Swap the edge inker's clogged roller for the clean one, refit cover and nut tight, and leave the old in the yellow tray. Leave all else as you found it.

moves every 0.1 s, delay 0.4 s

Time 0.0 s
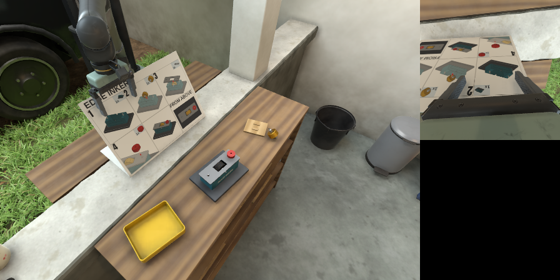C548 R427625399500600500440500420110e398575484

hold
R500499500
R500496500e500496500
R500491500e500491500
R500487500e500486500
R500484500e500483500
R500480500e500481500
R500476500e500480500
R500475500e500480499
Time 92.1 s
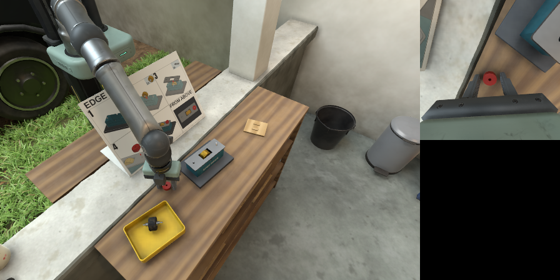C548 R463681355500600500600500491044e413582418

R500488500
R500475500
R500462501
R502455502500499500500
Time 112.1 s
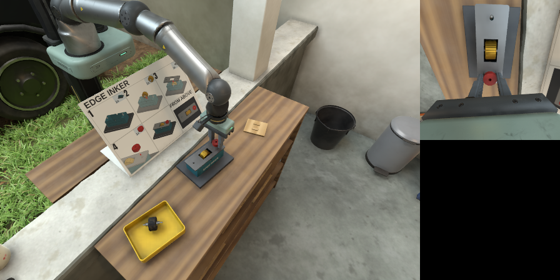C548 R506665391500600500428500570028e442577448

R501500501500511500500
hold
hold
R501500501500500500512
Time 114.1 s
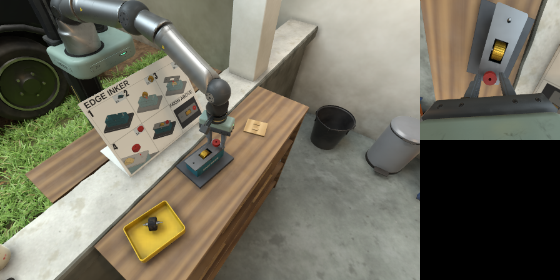C548 R506665391500600500404500528040e441577447

R500500500500446500500
R500500500500446501500
R500500500500445501500
R500500500500445500500
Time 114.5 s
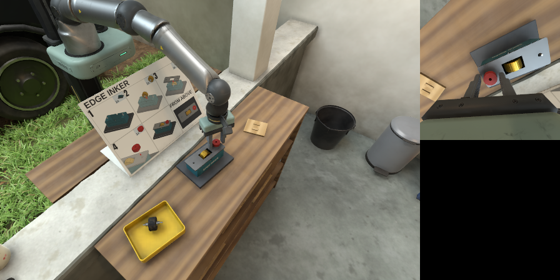C548 R506665391500600500414500448040e440576445

R500500500500446500500
R500500500500446500500
R500500500500446500500
R499500500500445500500
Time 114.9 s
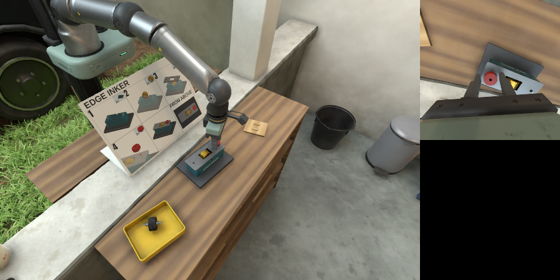C548 R506665391500600500481500402040e438576442

R500500500500446500500
R501500500500446500500
R500500500500446500500
R500500500500446500500
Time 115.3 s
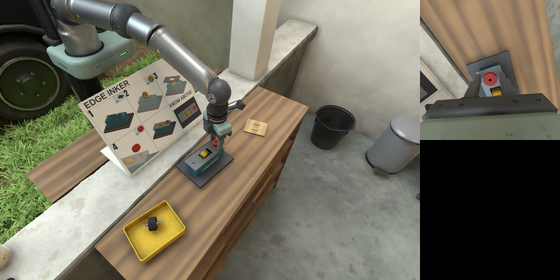C548 R506665391500600500559500420040e436576440

R500500500500446500500
R500500500500449500500
R500501500500468500500
R500501500
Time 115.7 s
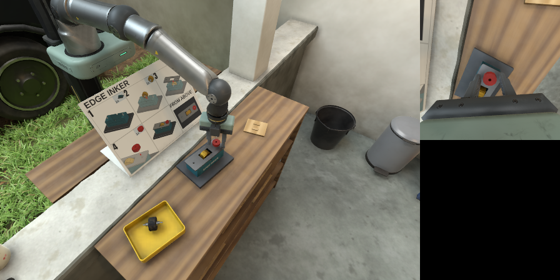C548 R506665391500600500599500490040e435577438

hold
hold
R500500500500500500460
hold
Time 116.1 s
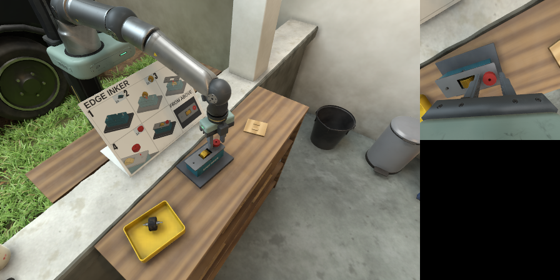C548 R506665391500600500583500555040e434578437

hold
hold
R500500500500513500500
R500500500500535500500
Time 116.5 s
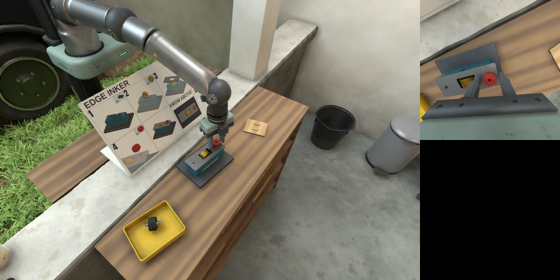C548 R506665391500600500583500556038e434578437

R500500500500549500500
R500500501500553500500
R500500500500554500500
R500500500500555500500
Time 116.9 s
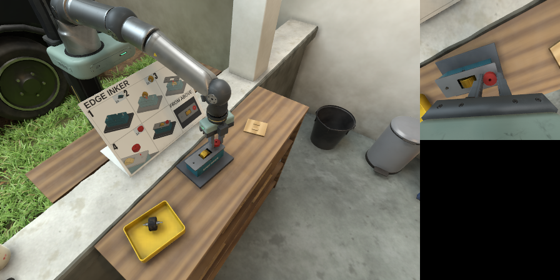C548 R506665391500600500584500554029e434578437

R500500500500555500500
R500500501500555500500
R500500501500554500500
R500500501500554500500
